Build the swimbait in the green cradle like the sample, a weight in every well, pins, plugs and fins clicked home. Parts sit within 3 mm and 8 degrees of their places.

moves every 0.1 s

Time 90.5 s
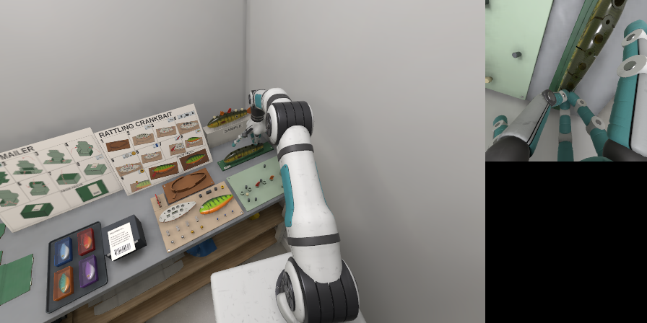C549 R518685443500600501502499600000t500496646i610464632m506505648r494505649l389464631e528580349

R500520499t500505497i495502504m494496496r506495496l505501504
R501520498l502501502
R501520498l501500501
R501521498498500500500
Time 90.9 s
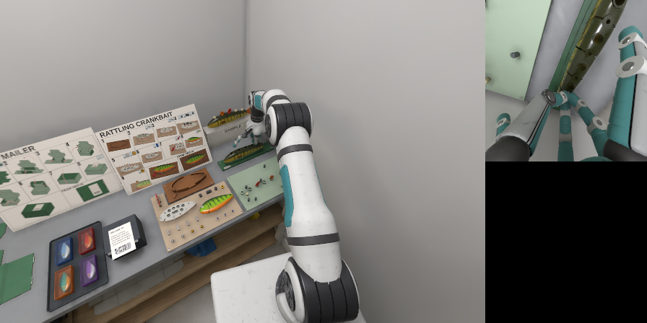C549 R517686444500600502502498600000t500497645i606466634m506507648r494506649l393465634e528582351

Ri501499500l499499499
Rl498499498
hold
R501519498i501500499
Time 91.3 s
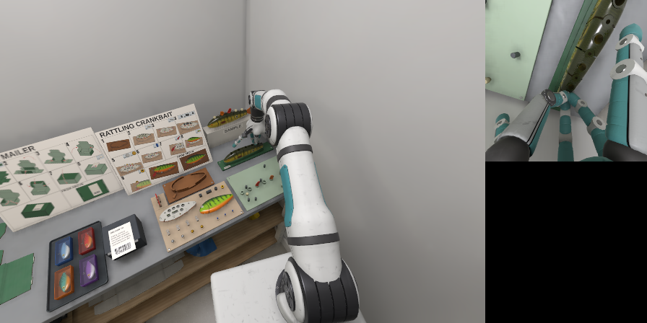C549 R517686444500600501502499600000t500497645i608465634m506507648r494506649l392464633e528582351

R501514498i502500498l500501500
R501508498
R501502498l501501501
R501496497499501500500
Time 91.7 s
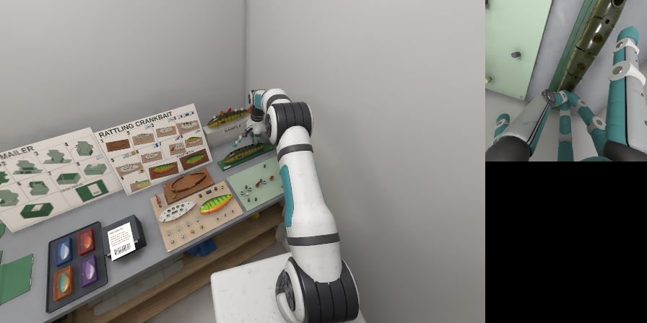C549 R517685443500600500502500600000t500496646i606466635m506506648r493506649l392465633e528581350

R504490494500504500500
R508486488500508501500
R516488477500514501500t500501499m497498497r504498497l499499499
R523495467500520500500t500493500m501504498r500504498l497499497
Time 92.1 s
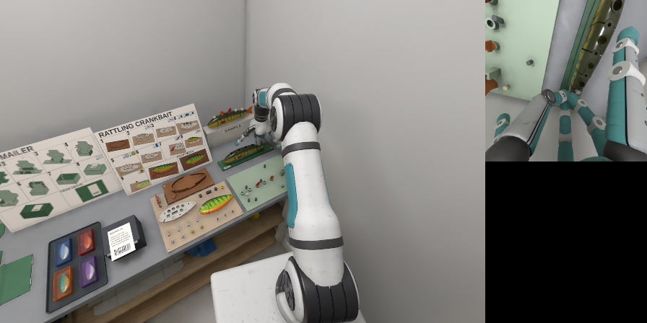C549 R522681435500600500518500598000t500495646i606466635m507506648r493506649l392465633e530574345

R529499460500522500500t500488500m504508498r496509498l495498496
R531502456500523500500m503507499
R532504454500524500500
R532505454500523500500
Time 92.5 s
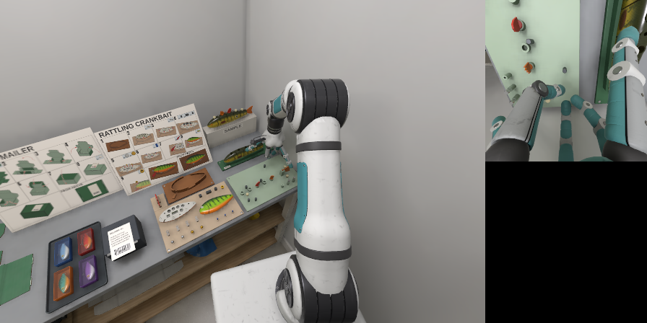C549 R535683416499600501552500586017t500483646i606466635m510513646r490514647l387463629e536559335

R532506454499523500500
R531507455499523500500
R530508457499523500500
R528509460499522499500
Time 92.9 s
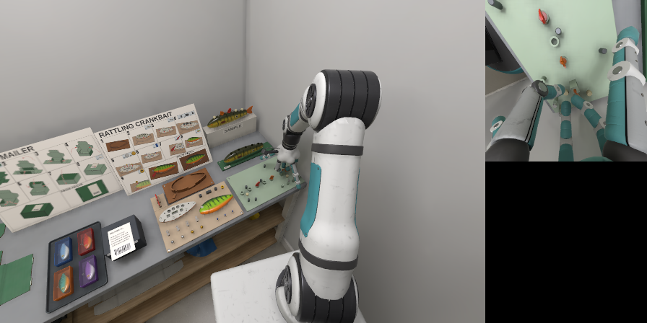C549 R547686399499600500575500566018t500483646i606466635m510514646r489514647l387463629e542551327

R521509470500518499500
R513509480500514500500
R506505490
R502502497500502500500
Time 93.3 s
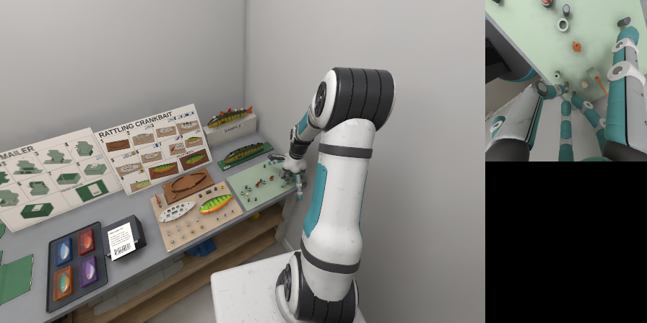C549 R553689390499600500587500549018t500483646i606466635m510514646r489514647l387463629e544549324

hold
hold
R500504499
R501510499
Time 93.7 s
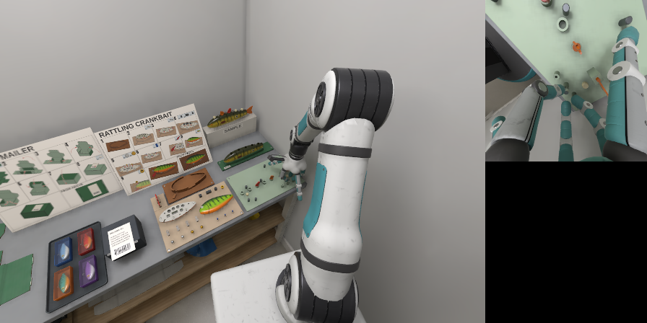C549 R553691390500600500588500548018t500483646i606466635m510514646r489514647l387463629e544549324

R501511500
R500508500
R500505499
R500502499
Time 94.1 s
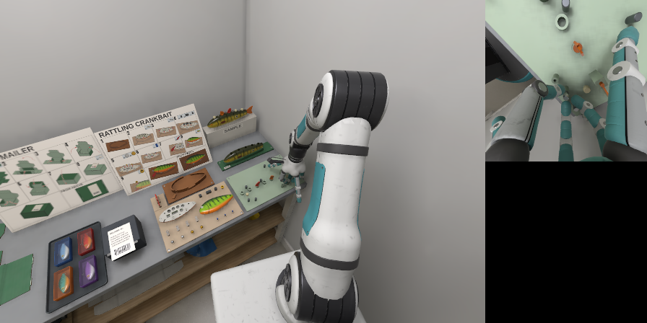C549 R553694390500600500587500548018t500483646i606466635m510514646r489514647l387463629e545551327

hold
hold
Rt500503500i507497494m499498500r503497499
Rt500504500m498497500r503495499
Rt500504500m498497500
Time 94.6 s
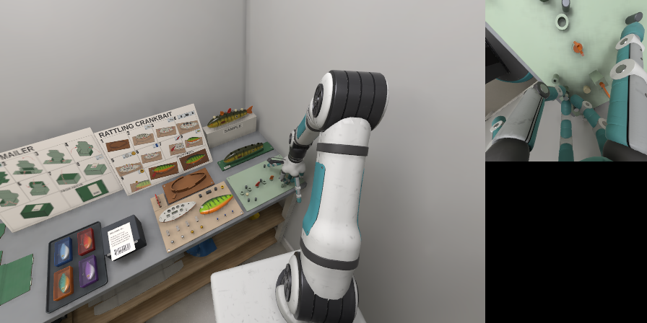C549 R553694390500600500587500548014t500485646i609464633m509513646r491512646l387463629e545552327

Rt500504500m497496500r503496500
Rt500504500r503497500
Rt500505500m497496500r503496500
Rt500503498m498497498r502497498
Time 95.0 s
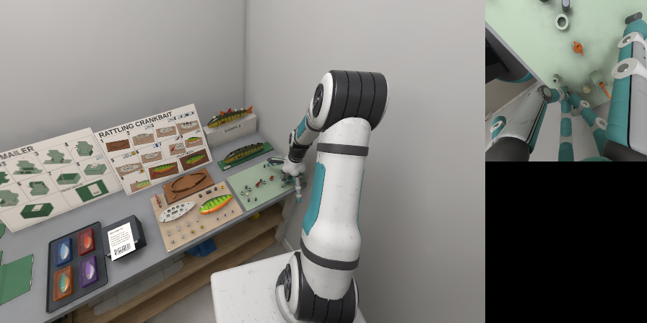C549 R553694390500600501587500548007t500489648i611464631m507510647r493509648l387463629e545552327

Rt500511492i499500501m494491493r506491493l503501503
Rt500518487i496501503m490486489r510486488l506502505
Rt500520486i494502506m489486488r511485488l506502505
Ri494502505l506502505
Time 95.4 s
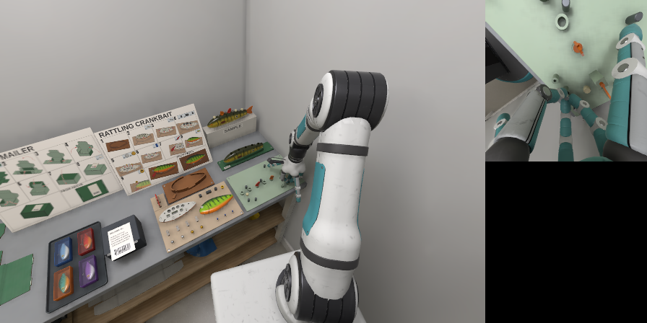C549 R553694390500600500587500548004t500490645i607465634m506509646r493507646l393465634e545552327

Ri494502505r511487489l506502505
Ri494502504l506502505
Rr512487489l506502504
hold
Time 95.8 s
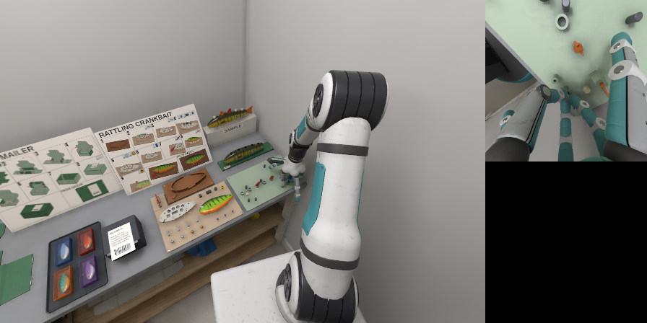C549 R553694390500600500587500548004t500490645i600467640m506509646r493508646l400468640e545552327

R500494499i495502503l504501502
R500483499i494502504l505502503
R500473500500501500500i494502504l506502503
R500467500
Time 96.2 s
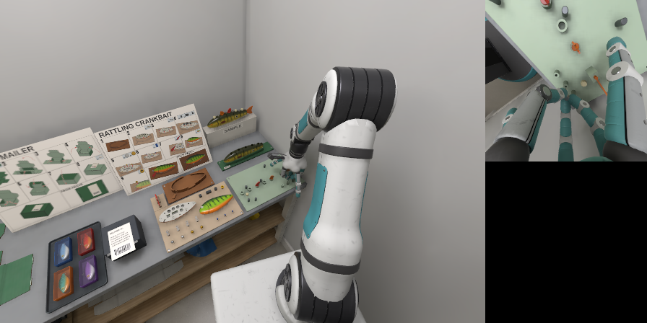C549 R553686390500600501588500548004t500490645i594469643m506509646r494508646l406470643e544548323

R496462504499504500500l504501502
R490456510499507500500l504501502
R483458518500510500500
R475467527500513500500
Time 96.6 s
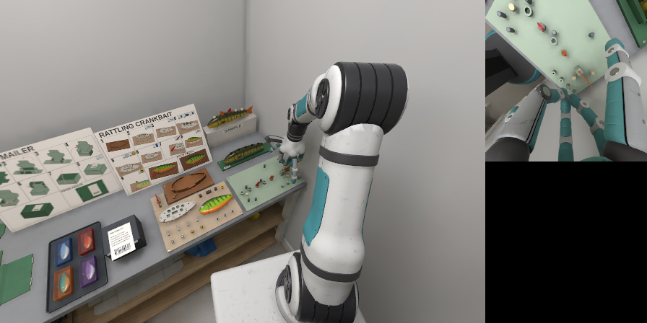C549 R547669396500600500593500537004t500490645i593469644m506509646r494508646l410471645e541543316

R468479534500515500500
R465491538500517500500
R463500539500517500500
R463505539500517500500
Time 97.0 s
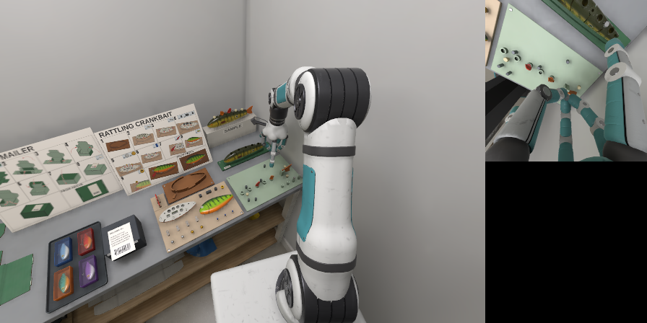C549 R532666413501600499599500512004t500490645i593469644m506509646r494508646l411471645e536549324

R464509538501517501500
R464513538501516501500
R466516537501516500500
R468517535501516500500
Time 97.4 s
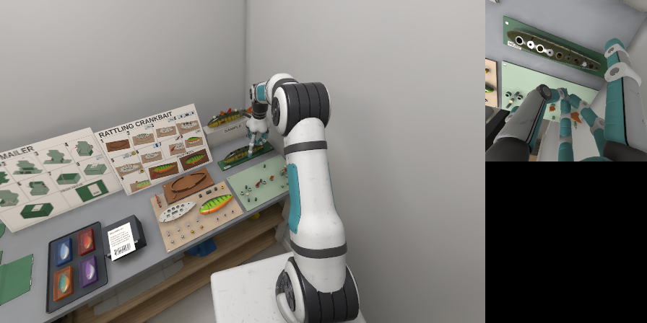C549 R516672430501600499599499487004t500490645i593469644m506509646r494508646l411471645e529563338

R473517528501514501500t500518488r513488489
R482515519501511501500
R491510510501508500500
R497504503
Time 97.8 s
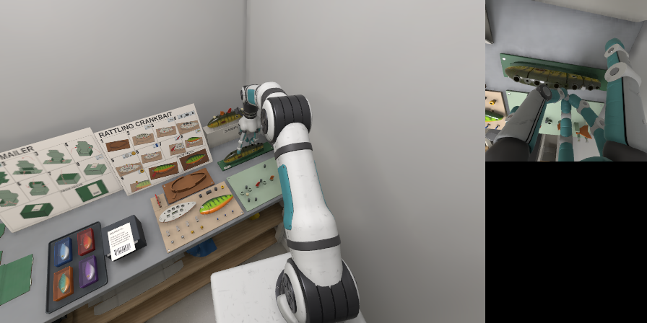C549 R509678438500600500596499472004t500490645i593469644m507509646r494508646l411471645e525574345

R500500500
hold
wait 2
R501501499
R501502499
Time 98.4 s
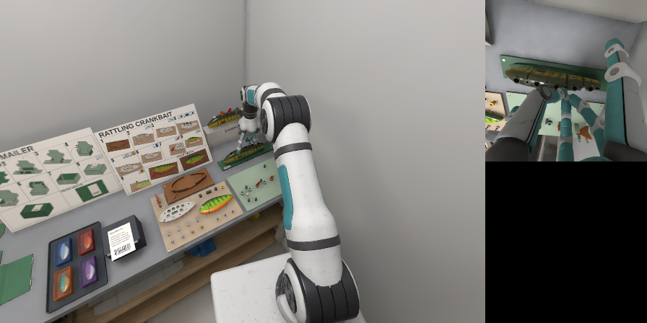C549 R509678438500600500596500472004t500490645i593469644m507509646r494508646l411471645e524575345

R501503499
R501503499
R501502499m488486488r512487489
R501501499
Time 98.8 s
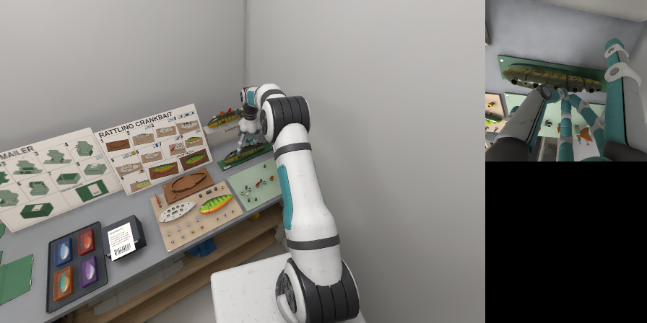C549 R509680438500600500596500472004t500490645i593469644m507509646r494508646l411471645e524575346

hold
R500500499
hold
hold
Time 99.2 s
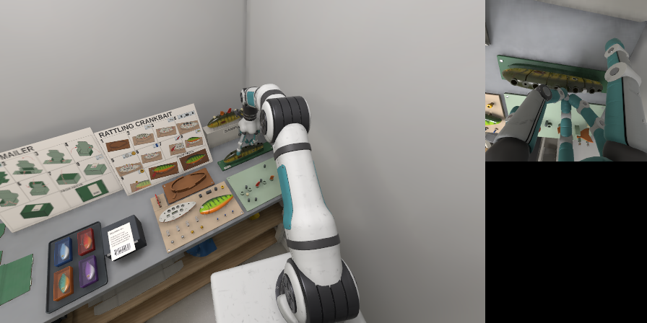C549 R509680438500600500596500472004t500490645i593469644m507509646r494508646l411471645e524575346

hold
R501501499t500522485i501500499m486483485r514484486l499500500
R501504499t500532472m480475474r519476475l499500499
R501506499t500534469m479473471r521474472
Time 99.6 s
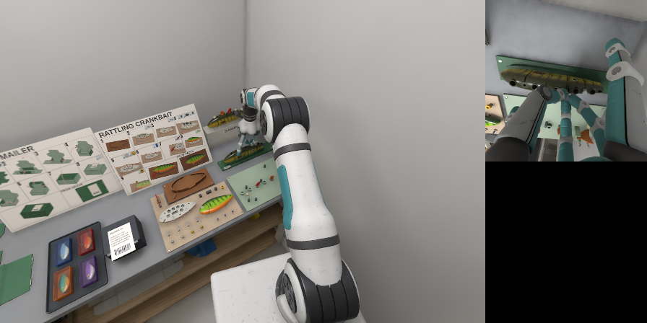C549 R509682438500600500596500472004t500491645i593469643m506509646r494508645l410471645e524576346

R501505499i498501501
R501504499m479472470l501500500
R501504499t500526479m483478479r517479480
Rt500509494i501500500m494492494r506492494l500500501
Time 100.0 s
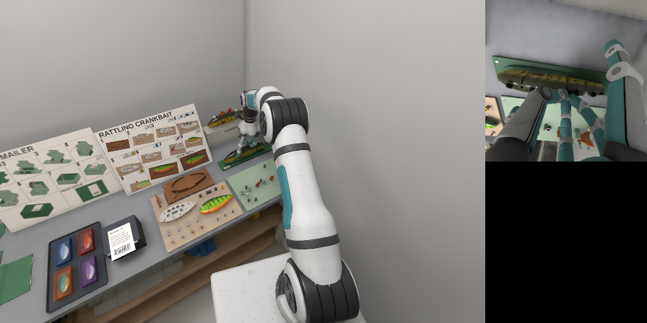C549 R509684438500600500596500472004t500491645i592470644m507509646r494508646l411471645e524577347

Rt500499500i502499499m500500501r500501500l499500500
Rm500501500
Rm500501500r500501500
Rt500500499m500500499
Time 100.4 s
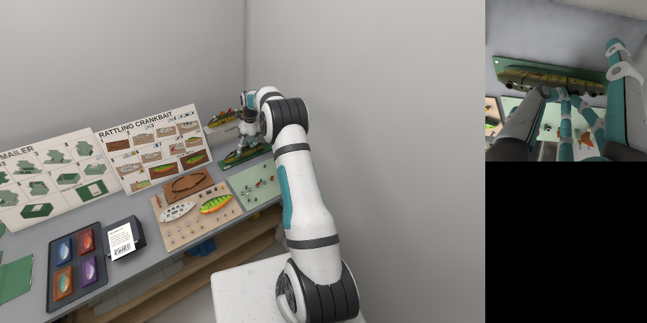C549 R509684438500600500596500472008t500489645i594469643m508511647r493510646l410471645e524577347

Rt500499499m501501499r499501499
hold
hold
R501495499
R501492499t500498502i519494486m500500501r500501501l477492484
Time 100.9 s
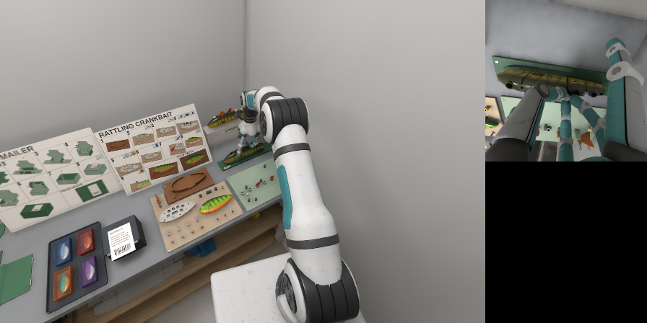C549 R509684438500600500596500472010t500488644i594469643m508512646r492510645l410471645e524577346

R500490499t500501502m498497501r502498501
R500491499r502498501
R500494500t500504501m497496500r503497501
Rt500505500m496495499r503496500
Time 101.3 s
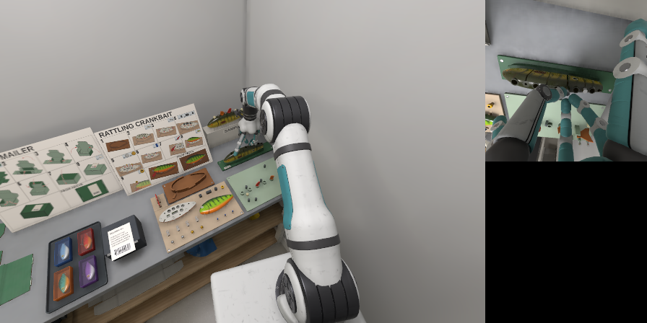C549 R509680438500600500596500472007t500489647i612463630m507510647r493509647l388463629e524575346

R501501499t500505500m496495500r504495500
R501504499t500505500m495494502r505494502
R501509499t500508495m493492495r507492495l501501501
R501515499t500523484i497501502m485482483r516481485l505502505
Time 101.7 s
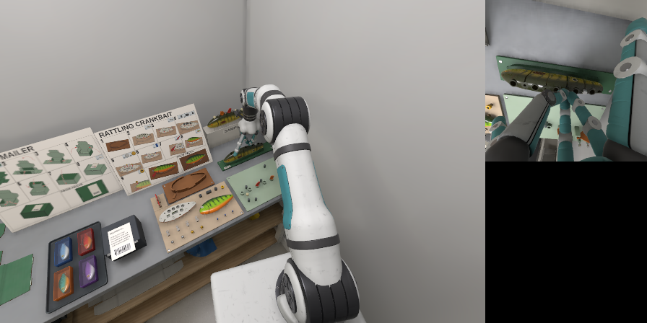C549 R509681438500600500596500472000t500494647i612463630m506504650r493505650l387463629e524576346

R500520498t500517489i493502506m489488487r513487489l506502505
R500520499t500511494m492492492r510492493l506502505
R501520498t500505497i494502505m494494495r507494495l505502504
R501520498t500503498i497501502m495494496r507494495l503501503
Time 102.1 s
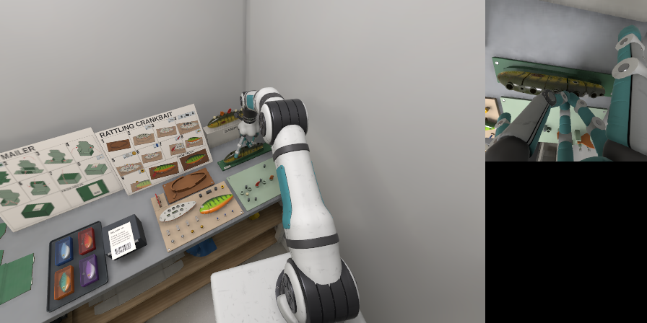C549 R509684440500600501596500472000t500497645i606465635m505506648r493506649l394466635e524578349

Ri499500500l501500501
R501520498i502500499l499500499
Ri503499498r507494496l496499497
hold
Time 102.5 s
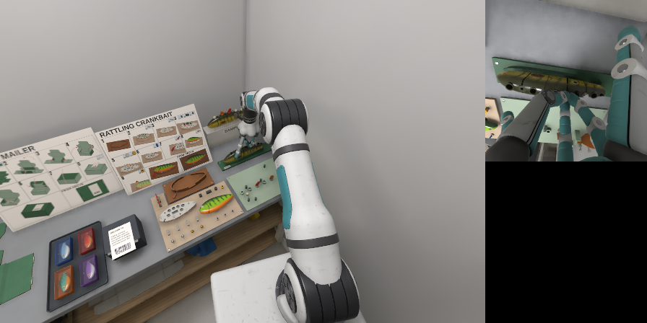C549 R508684440500600501596500472000t500497644i607465634m506507648r493506649l396467637e524578349

R501519498i502499498
R501514498
R501507498
R501501498
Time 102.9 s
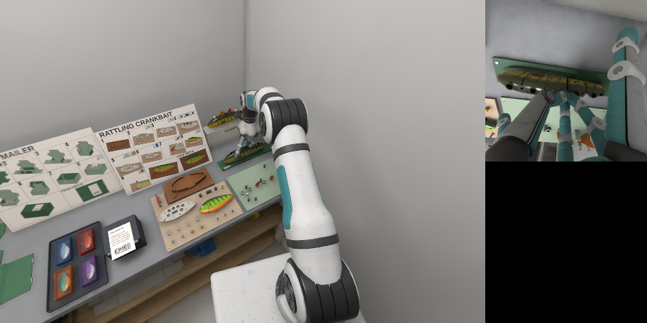C549 R509684439500600501596500472000t500496645i606465635m506506648r493506649l392465634e524578348

R501495498
R504490496500498500500l498499498
R510487491500495500500i504499497
R521489481500492499500t500501499m497498497r504498497l497499497
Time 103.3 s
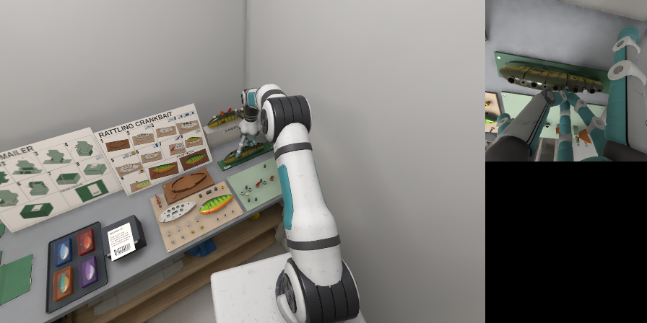C549 R511680436500600500597500476000t500495646i607465634m506506648r494505649l392465634e525574345

R532495473501489499500t500493500i504499497m501504498r500504497l496499496
R540500467501487499500t500488501i504499496m504508499r496509498
R544503462500487498500t500489501l494498494
R546505461500487497500t500493501i503499497r497506500
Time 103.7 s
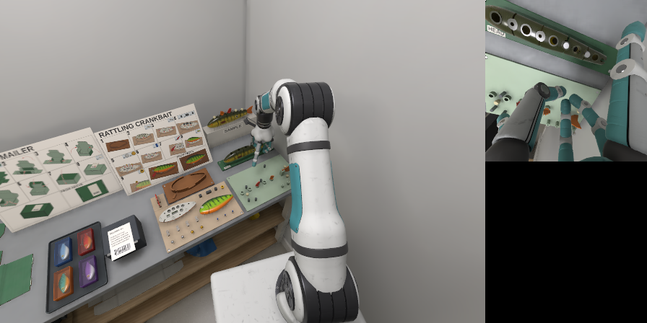C549 R526680423502600501600498494014t500485646i610464632m509512647r491512646l392465633e532561337

R546506461500486498500i503499498
R545507461499486498500l496499496
R545508461499487497500i502499498l496499496
R543509463500487497500
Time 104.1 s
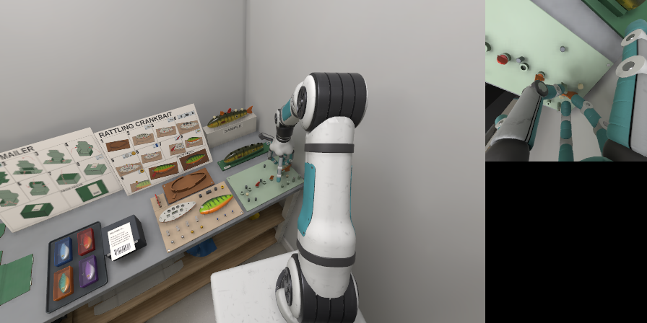C549 R544683408505600502599495512019t500482647i611464630m510514647r490514647l390465632e540553329

R539510466500487498500
R530511474499489498500
R520510482499492498500l496498496
R510506491
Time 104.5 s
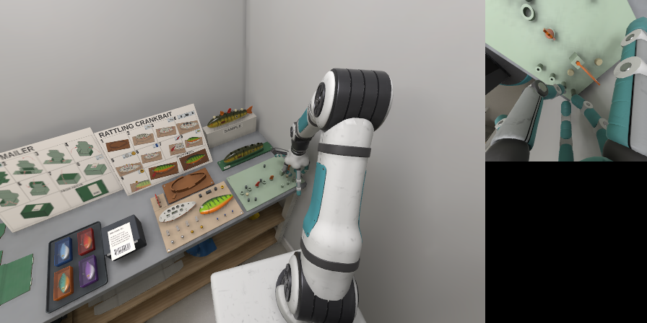C549 R559688395507600503595492530019t500482647i613463629m510514647r490514647l390465632e545550325

R503501497500499499500
Rl499500499
R500499499500500500500
Rl499500499
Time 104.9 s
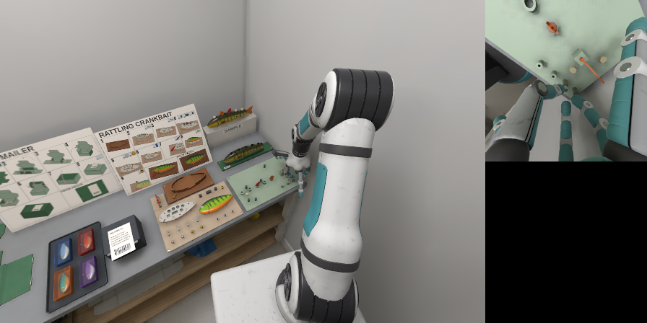C549 R560689393508600503594491532019t500482647i613463629m510514647r490514647l389464631e545550325

hold
R500500500
R500505500
R500511499
R500512499
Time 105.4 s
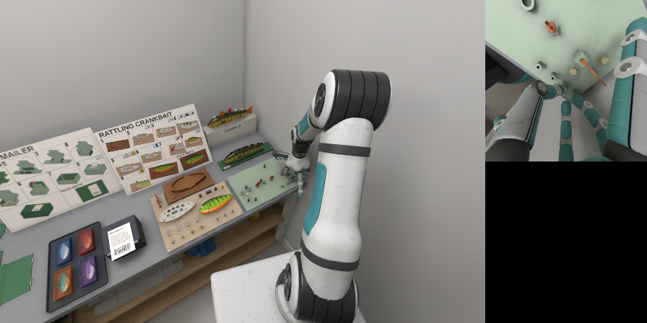C549 R560691393508600503594491532019t500482647i613463629m510514647r490514647l389464631e545551326

R500509500
R500505499
R500503499
hold
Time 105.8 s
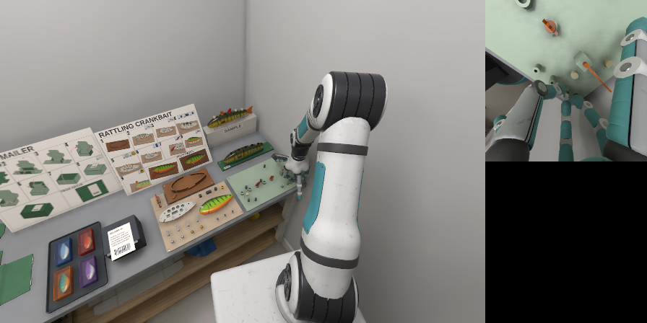C549 R560695393508600503594491532019t500482647i613463629m510514647r490514647l389464631e546553328

hold
Rt500502500m498498500r501499500l498499498
Rt500505500m496495500r503496500
Rt500505500
Rt500505500m496495499r503496500
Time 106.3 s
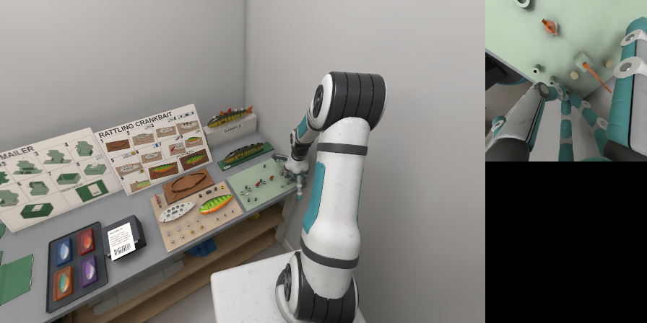C549 R560695394508600503594491532011t500486647i613463629m508511647r492512647l387463629e546553328

Rt500505500m496495499r503495500
Rm496494501r503495500
Rt500504497m497496497r503497497
Rt500512491i498501502m493490491r507491492l503501503
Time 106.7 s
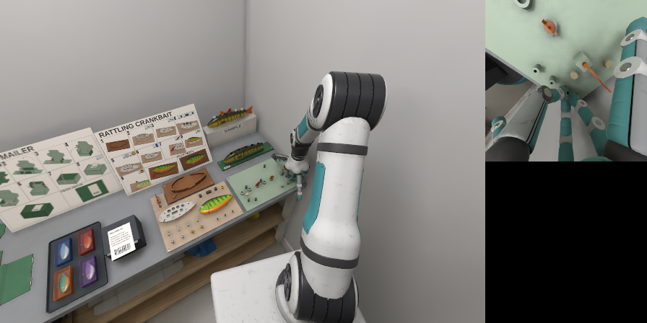C549 R560694394508600503594491532006t500488648i613463629m506508649r493509648l387463629e546553328

Rt500520486i495502505m489485486r511486488l506502505
Rt500521485i493502506m488484486r511485488l508502507
Rt500520486i493502506l506502505
Rt500520487i494502505m489485487l506502505
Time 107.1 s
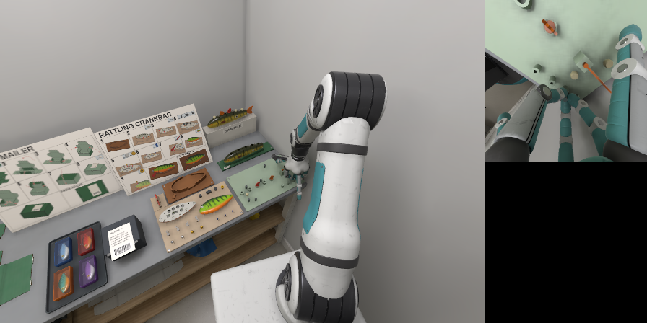C549 R560695394508600503594491532004t500490646i606465635m506507646r493508646l394465635e546553328

Ri494502505r512485488l506502505
Rl505502504
hold
R501497499
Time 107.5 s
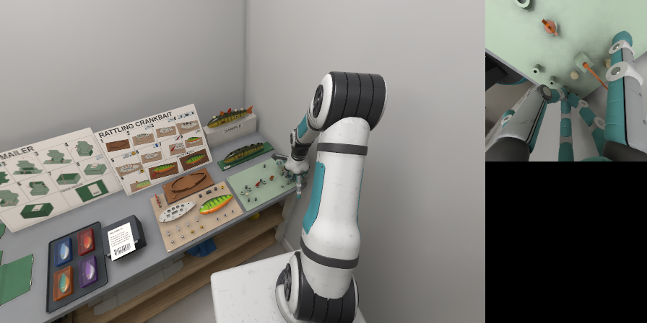C549 R560695394508600503594491532004t500490646i601467639m506507646r493509646l400467640e546553328

R501488499
R500478499
R499471499
R498466500i499501501m488486488
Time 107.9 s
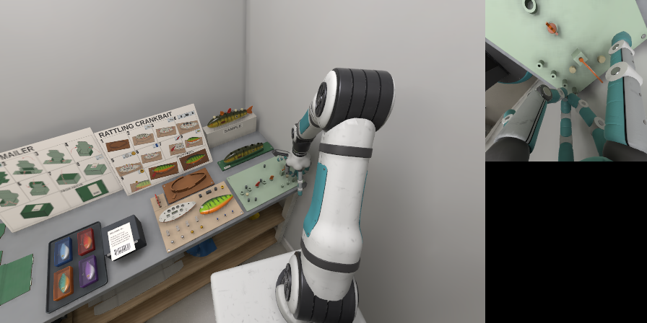C549 R560686394508600503594491532004t500490646i601467639m506507646r493509646l400468640e545549323

R491459504
R482455508
R471460514
R462469518
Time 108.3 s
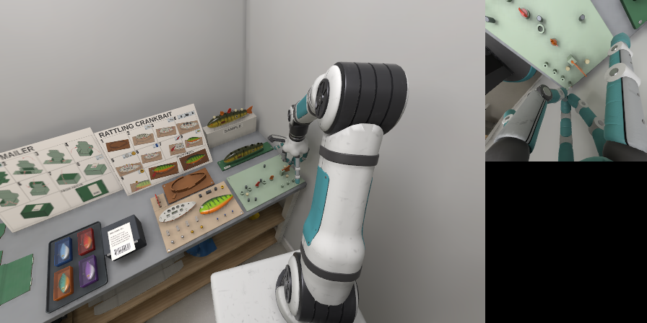C549 R552669398508600503594491532004t500490646i600468640m505507646r493509646l400468640e541543316

R456480522
R453488524
R451496524
R451501524
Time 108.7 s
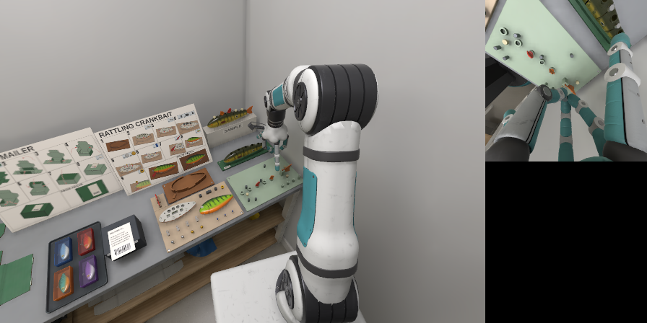C549 R532663408509600503594491532004t500490646i600468640m505507646r493509646l400468640e533546320

R451505524
R451508523
R452511523
R453513523
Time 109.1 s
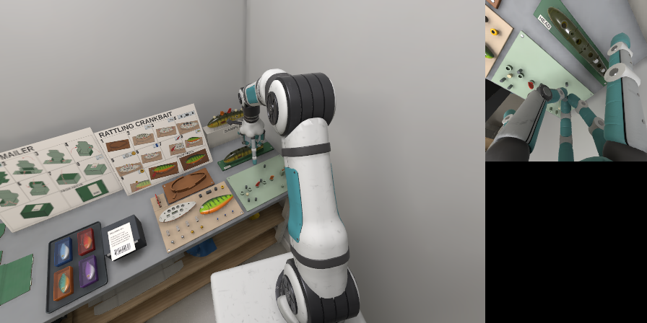C549 R510667419509600502594491532004t500490646i600468640m505507646r493509646l400468640e524555330

R456517521
R461519519
R473519513
R485517508
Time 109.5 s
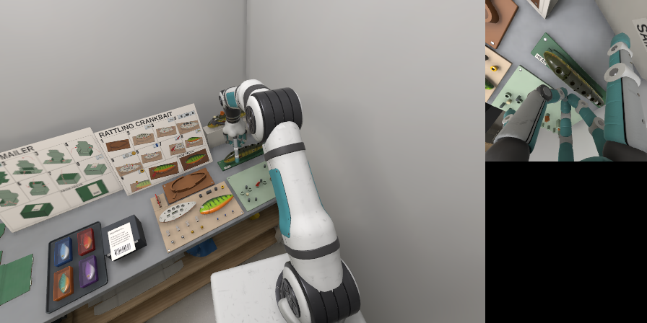C549 R494674427509600502594491532004t500490646i600468640m505507646r493509646l400468640e516567338

R494510503
hold
hold
hold
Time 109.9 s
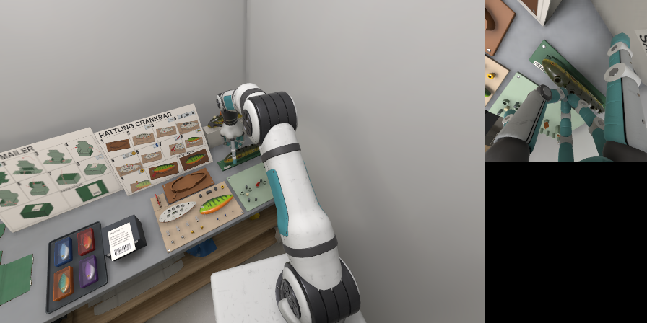C549 R491678428508600503594491532004t500490646i600468640m505507646r493509646l400468640e515569340

hold
hold
R502499499m487486488
hold
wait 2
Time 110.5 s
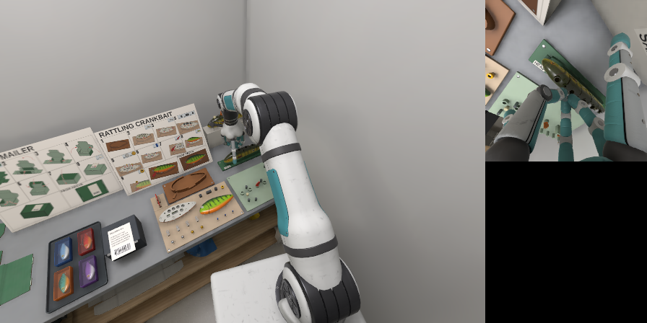C549 R492678428508600503594491532004t500490646i600468640m505508646r493509646l400468640e515569340

R502501500
R502502500
R501503499
R501502499
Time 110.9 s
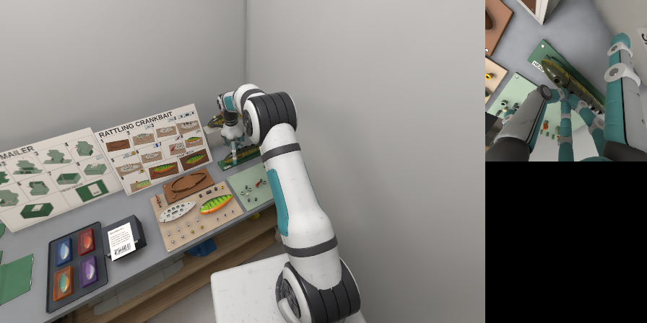C549 R492679428508600503594491532004t500490646i600468640m505508646r493509646l400468640e515570340

R501502499
R501501499
R501500499
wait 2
R502500499
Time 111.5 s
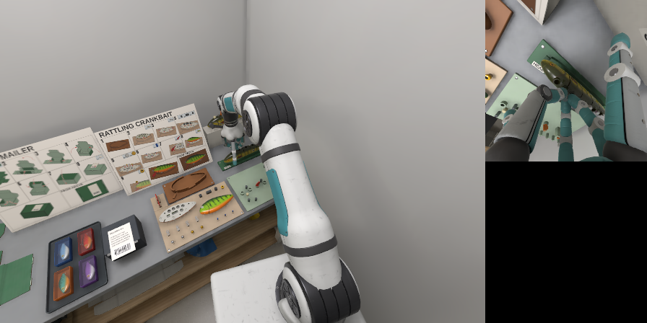C549 R492680428508600503594491532004t500490646i600468640m505508646r493509646l400468640e515570340

R501501499
hold
hold
hold
